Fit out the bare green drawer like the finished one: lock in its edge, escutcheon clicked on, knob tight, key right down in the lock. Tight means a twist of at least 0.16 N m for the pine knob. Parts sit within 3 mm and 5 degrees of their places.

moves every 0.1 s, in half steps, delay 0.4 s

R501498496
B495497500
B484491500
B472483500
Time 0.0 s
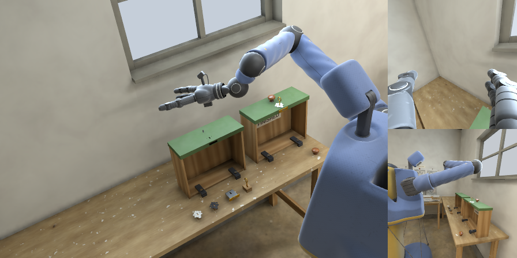C535 R454675549404519519523526594152t500408677i515590678m485590678e586664630

B464478500
B463478500
B470482500
B485491500
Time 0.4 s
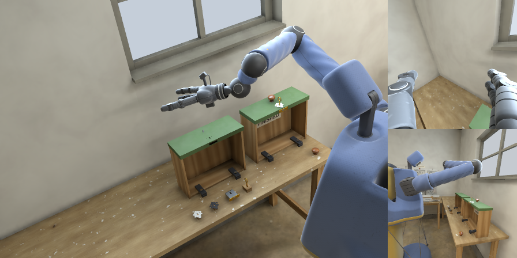C535 R458676548404519519523526594152t500408677i515590678m485590678e589664629

hold
hold
hold
hold
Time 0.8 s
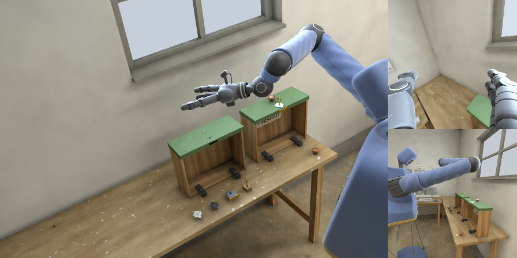C535 R475674543403518519523526594152t500408677i515590678m485590678e605664625

hold
hold
hold
hold
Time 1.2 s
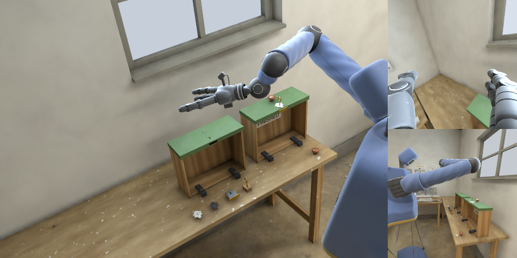C535 R473676544404519519523526594152t500408677i515590678m485590678e606665624

hold
hold
R507522495497502495500t500507500i500494500m500494500e507498504
R513550495494502490500t500512500i500488500m500488500e519474498
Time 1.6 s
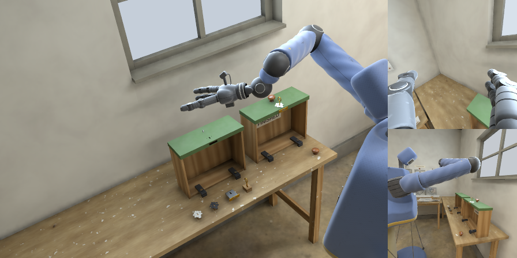C535 R474675543404519519523526594152t500408677i515590678m485590678e606664624

R520574492489504485500t500511500i500489500m500489500e525450489
R526588493484506480500t500509499i500490499m500490499e518448483
R526596493479510475500t500507499i500490499m500490499e511448480
R526596493478510471500t500506500i500489500m500489500e505452477
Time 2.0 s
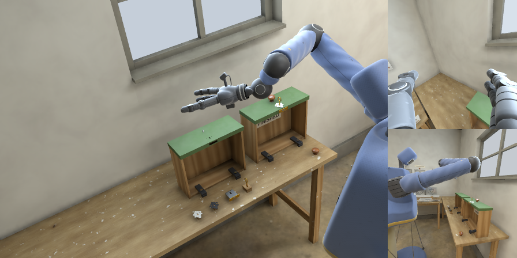C535 R475679543404521519525527593151t500413677i515586679m485586679e606663624

R524590493478512469500t500506500i500488500m500488500e502450472
R524586495478514469500t500507500i500488500m500488500e498454471
R521582496480514469500t500508500i500488500m500488500e488476479
R521578496480514469500t500508500i500488500m500488500e486480479
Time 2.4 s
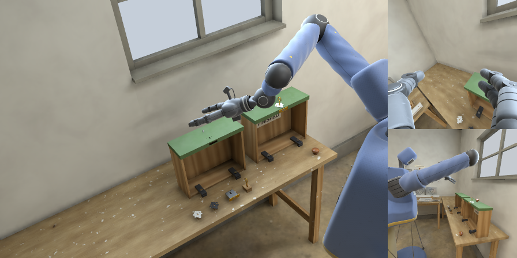C535 R480696543408534520532534589126t500424677i515573678m485573678e609652620

R519580496480516469500t500508500i500488500m500488500e485476476
R520576494482516469500t500509500i500489500m500489500e476490478
R520576494483518468500t500509500i500495500m500495500e468512489
R519576496482518469500t500510500i500496500m500496500e465520492
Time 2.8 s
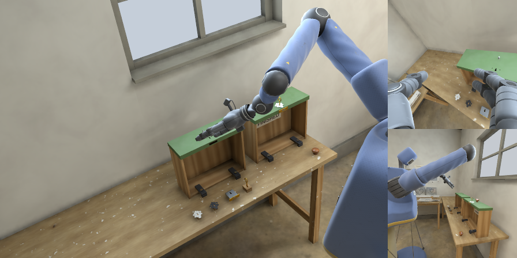C535 R486718543421558521550539578101t500434677i515557678m485557678e608643614

R519578496484520470500t500510500e469498481
R519578496486520470500t500502500i500497500m500497500e467494474
R520580494486520470500t500511499i500489499m500489499e461516483
R519584496486520470500t500501500i500499500m500499500e454538496
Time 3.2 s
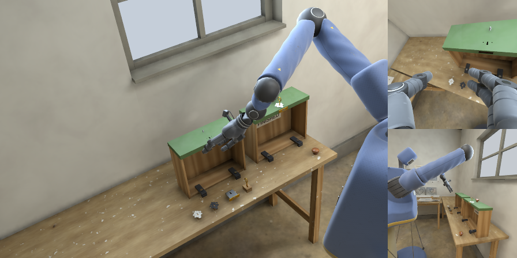C535 R490735542439576521567536565079t500444677i515546678m485546678e602640609

R521592498488520471500t500512498i500494499m500494499e452526483
R521596498490522469500t500500501i500505500m500505500e451516473
R519598498492522472500t500499500e447534480
R515598499491518476500e448558495
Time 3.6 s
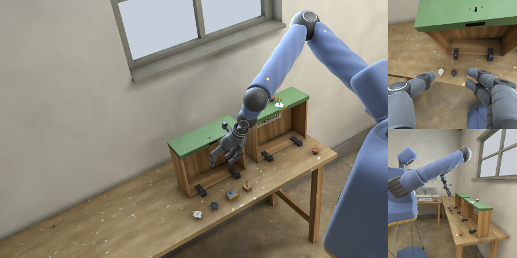C535 R495753542459589519582527550063t500454676i515539678m485539678e595641605

R509594504494514480500
R503584507497512485500
R499570506
R497556505500502498500
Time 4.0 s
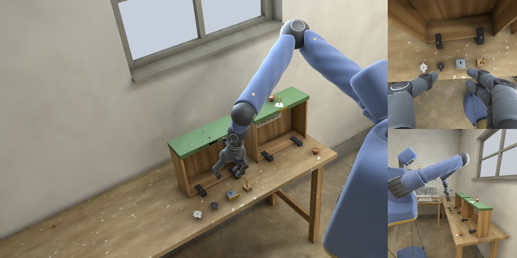C535 R500774542482597517593512535064t500456676i515542678m485542678e584647601

R497542503
R498532502
R498516500
R500504498
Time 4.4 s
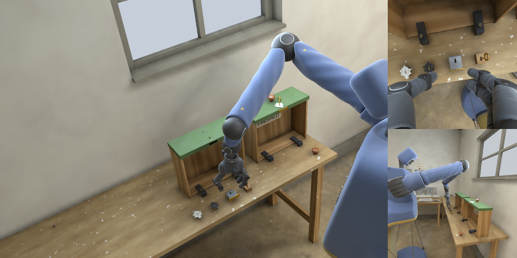C535 R500792544492598516596504528066t500455676i515543678m485543678e575659601

hold
hold
hold
hold
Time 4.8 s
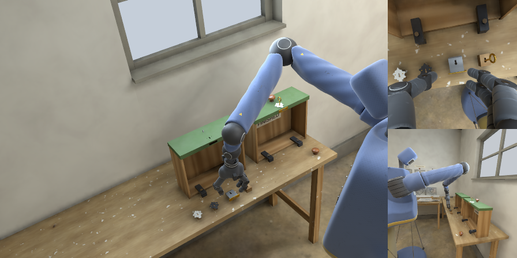C535 R500798545492598516596504528066t500455676i515543678m485543678e573664602

R499496496
hold
R501496496
hold
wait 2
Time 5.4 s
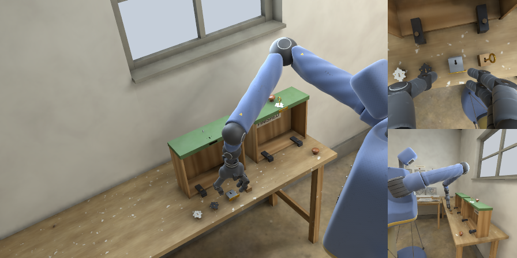C535 R500798545491598516596504528066t500455676i515543678m485543678e573664602

R506520501
R511544506e497528512
R512554509e495536513
R508550510500500500500e495534511
R503544505
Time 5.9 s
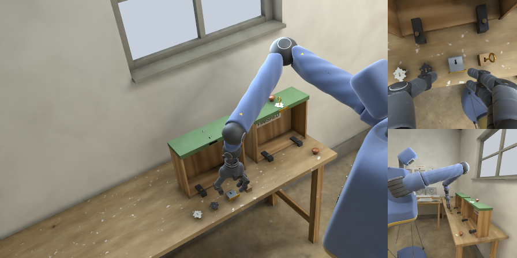C535 R500797544491598516596504528066t500455676i515543678m485543678e573664602

R500532502
R500514500
hold
R500498498
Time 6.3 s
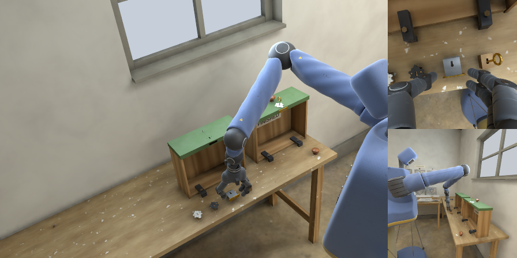C535 R502806546492598515596504528066t500455676i515543678m485543678e572670604

hold
Rt500504500i500496500m500496500
Rt500512500i500488500m500488500
hold
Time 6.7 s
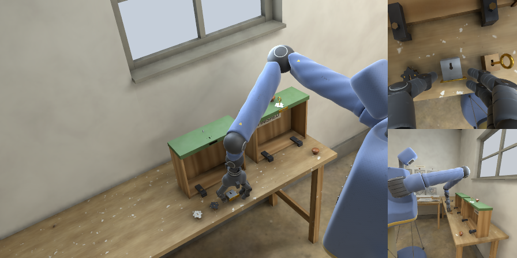C535 R502812547492598515596504528066t500455676i515543678m485543678e571674604

Rt500512500i500489500m500489500
hold
Rt500503500i500498500m500498500
Rt500505498i500496499m500497499
Rt500507498i500494499m500495499
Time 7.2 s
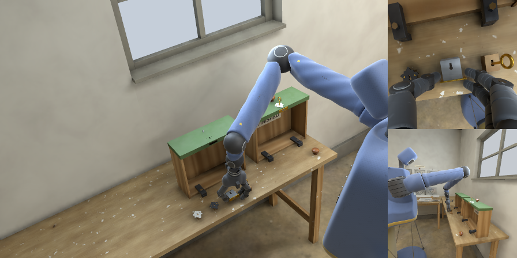C535 R502812547492598515596504528048t500464676i515535678m485535678e571674604

hold
Rt500507498i500492498m500496499
Ri500490498m500497500
hold
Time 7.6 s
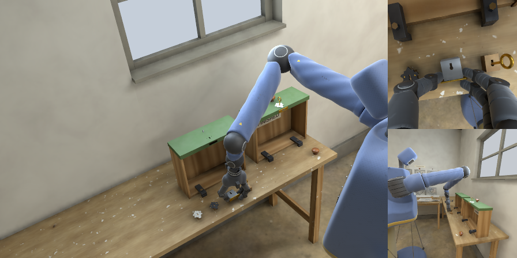C535 R502812547492598515596504528038t500469677i515531678m485529678e571674604

Rt500506499m500498500
R500494498t500507499
R500486498
R498474498
R498460500t500508498i500488497m500498499
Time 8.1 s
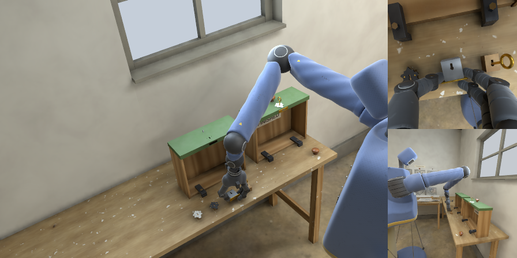C535 R502812547492598515596504528033t500472676i515531678m485523677e571674604

R497438505
R494418511
R488406518
R485400523502502498500e528436492
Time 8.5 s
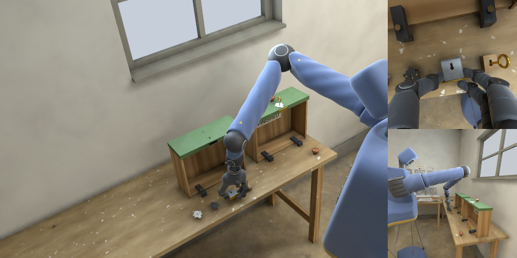C535 R502810547491598515596504528032t500472676i515531678m485522677e572672604

R482398525504502499500e526434485
R482398525504502499500e526438485
R482400527504504499500
R481404529e526444483
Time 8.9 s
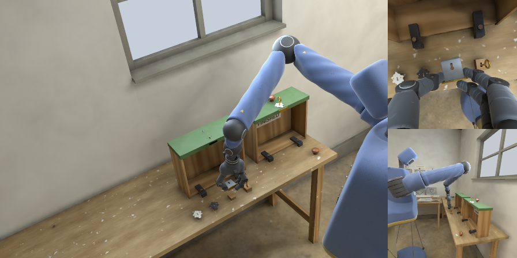C535 R501794550491598515596504528031t500472676i515531678m485521676e577662605

R484416527504502501500e525430469
R484424525e522430464
R486436519e516452475
R488448518502500498500
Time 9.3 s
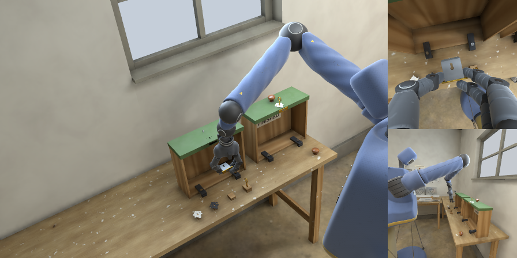C535 R497773556492598518596503526031t500472676i515531678m485521676e584648602

R491460514
R492468510
R497482503
hold
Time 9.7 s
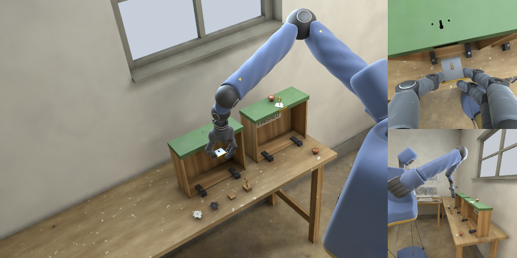C535 R494757561492598519597503525031t500472676i515531678m485521676e589635596

hold
hold
R498496498502502500500
R494494501502504502500
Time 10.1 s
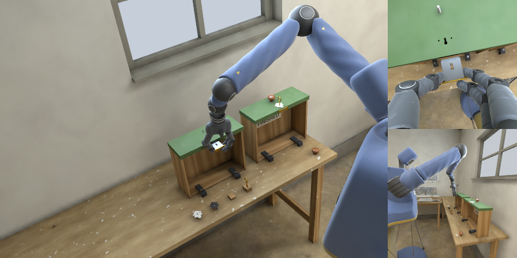C535 R492751564493598520597502525031t500472676i515531678m485521676e591632594

R491494502
R493496505
R494498507
R494498507
R494498507
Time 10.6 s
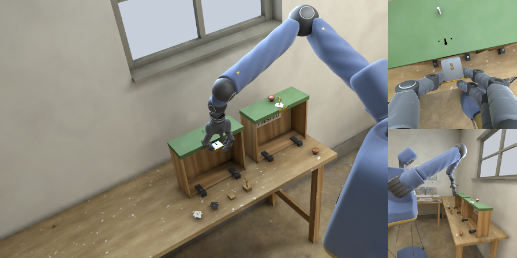C535 R492750564492598521597503524031t500472676i515531678m485521676e590631594

R495496505
R495496505
R494498507
R494498507
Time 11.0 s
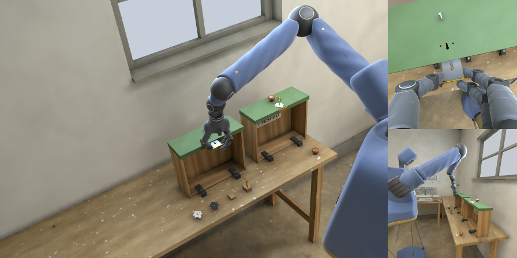C535 R490750566492598520597503524031t500472676i515531678m485521676e590632594

R494496507
R495496505
hold
hold
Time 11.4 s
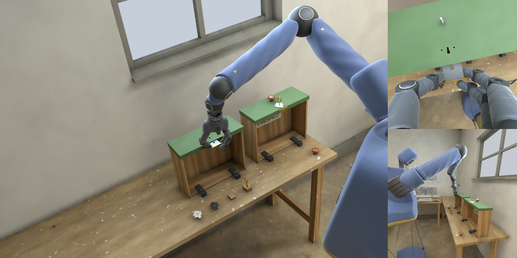C535 R489750568492598520597503524031t500472676i515531678m485521676e590632595

R501498496
hold
hold
Rt500505499i500491498
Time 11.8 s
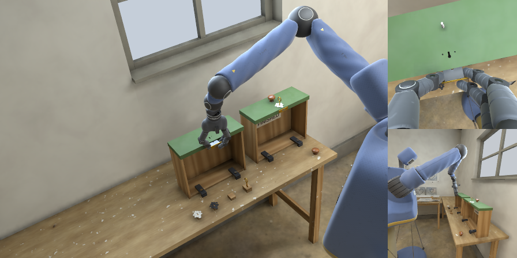C535 R488750570492598520597503524031t500472676i515531678m485521676e590633595

Rt500502499i500497499
Rt500499500i500501500m500501500
Rt500498500i500502500m500502500
Rt500497500i500503500m500504500
Rt500496500i500504500m500505500
Rt500488500i500511500m500516502
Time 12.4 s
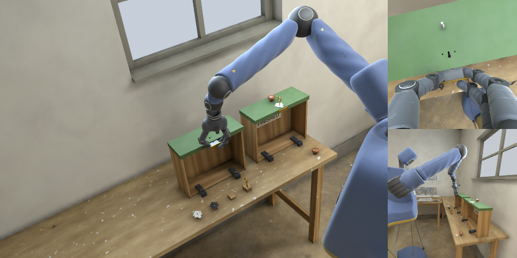C535 R488750570492598520597503524032t500471676i515531678m485521676e590633595

Rt500487500m500518502
Ri500506500
Rt500494500m500508501
Rt500495500
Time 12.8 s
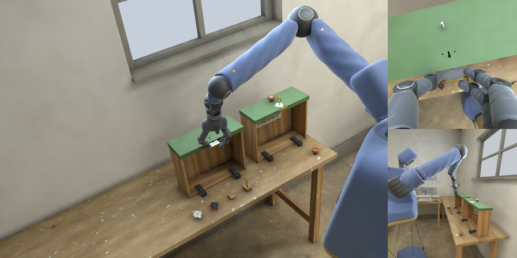C535 R488750570492598520597503524041t500467677i515535679m485525676e590633595

Rm500502500
R501498494
R511498480502498500500
R517498461506494501500t500497501
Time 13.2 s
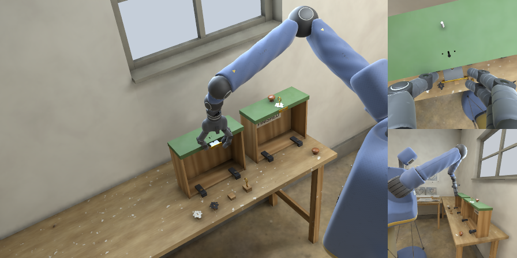C535 R488750570492598520597503524064t500456676i515543678m485542678e590633595

R513498452513484505500t500501500
R500500451519474506500
R487502456523470505500e474476449
R478504462523472505500
R472502479516480503500
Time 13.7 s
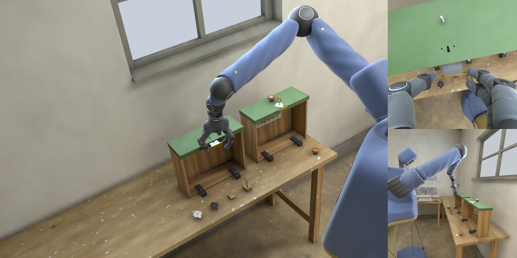C535 R490750566491597522597503526068t500453677i515543678m485543678e590632594

R471500500510490502500
R478500516504496501500
R486498519
R490496518
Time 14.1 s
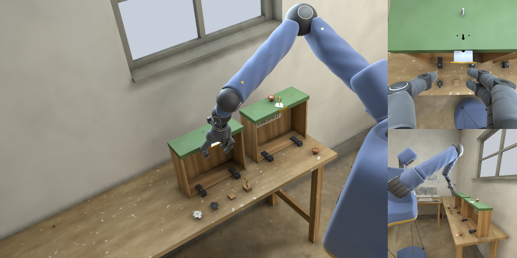C535 R489751558483593533590502543066t500454676i515543678m485543678e585627584

R490498516
R488498516
R489498512
R495496505
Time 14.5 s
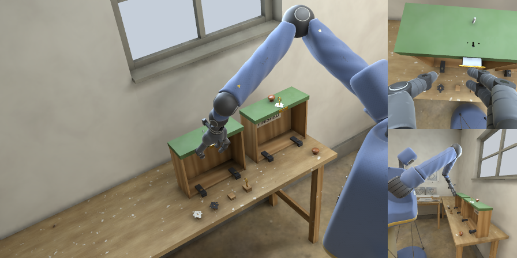C535 R483751560479591537587500549066t500454676i515543678m485543678e583627582

R498496502
hold
Ri500500499
R500496498
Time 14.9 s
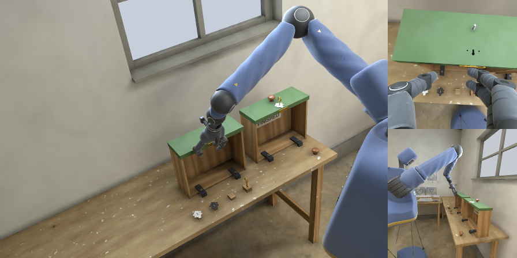C535 R481751563479591536587500549066t500454676i515543678m485543678e583628583

R507496485
R515496470i500501500
R518496465
R515498470
R510498482e497496493
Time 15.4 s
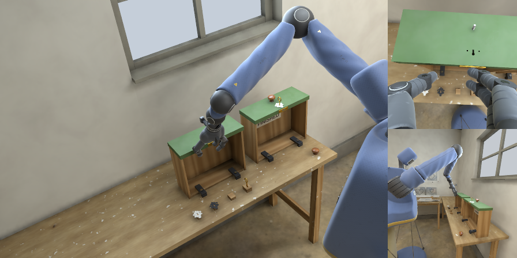C535 R481751564480591536587500548066t500454676i515543678m485543678e583628584

hold
hold
hold
Rt500498501i500502501m500503501
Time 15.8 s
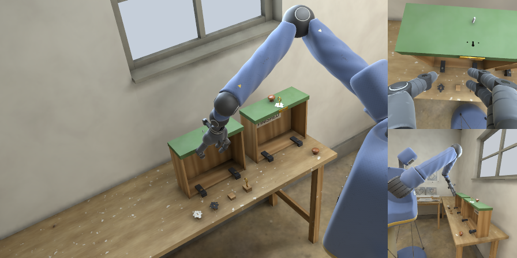C535 R484751558479591537587500549067t500454676i515544678m485543678e583627582

Rt500487504i500514503m500514503
Rt500474504i500527503m500528503
Rt500463500i500539500m500539500
Rt500468497i500529498m500529498
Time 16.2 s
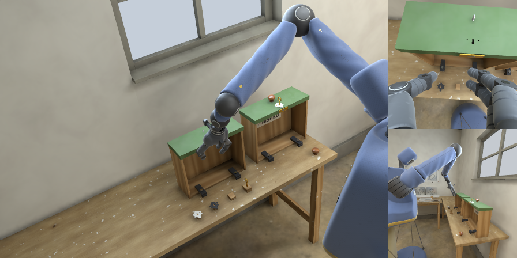C535 R484751558479591537587500549067t500454676i515544678m485543678e583626581

Ri500520496m500520496
Rt500491498i500509498
Rt500496499
Rt500499499
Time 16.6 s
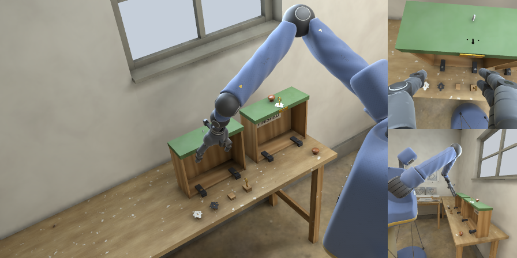C535 R484751558479591537587500549133t500422680i515577681m485578681e583626581

R492506488498500500500t500509500i500491500m500491500
R479518475497500497500t500512500i500488500m500488500
R466530460493498494500t500511500i500489500m500488500
R456538449489498494500t500508499i500490499m500489499
